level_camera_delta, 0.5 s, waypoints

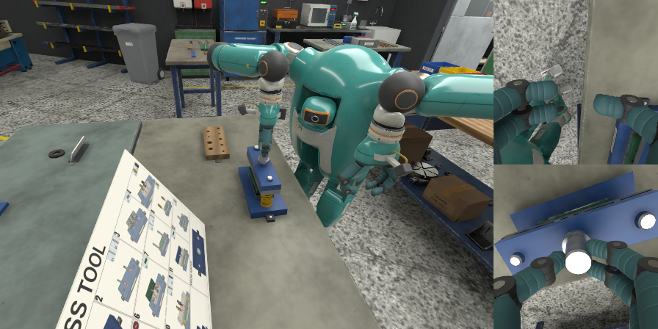R 66 387 638, -2 100 0, 7 0 100, 16, tips 0 -17 145, 12 17 146, -12 16 145. L 277 377 441, 0 100 1, -98 0 -18, 30, tips 0 24 130, 12 -23 131, -12 -23 131. Base. Camera 553, 2 57 82, 100 -3 0

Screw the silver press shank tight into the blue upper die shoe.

R499502500500500500485t500514494i500488496m500490497 L500500500t500500500i500500500m500499500 B500500500
